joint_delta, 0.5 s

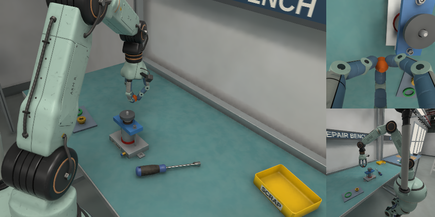R joints -30 18 100 -4 56 -116, 407 235 1028, -2 0 -100, -85 53 1, 12, tips 0 -13 146, 14 8 146, -11 6 145. Torso joints 278. Base. Camera -145 -513 1591, 57 61 -55, 74 -67 3

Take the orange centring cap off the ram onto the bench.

R504652395497448501503t500523486i470482476m528486479
